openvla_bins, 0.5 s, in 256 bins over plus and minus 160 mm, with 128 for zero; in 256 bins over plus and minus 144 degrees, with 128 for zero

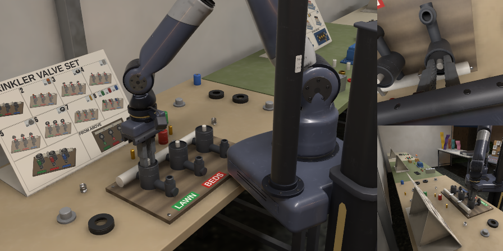R -104 87 1097, 4 89 45, -62 37 -69, 16. Base. Camera 646, -5 -89 -44

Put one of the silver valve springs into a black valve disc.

88 109 120 128 128 128 78 128 128 128
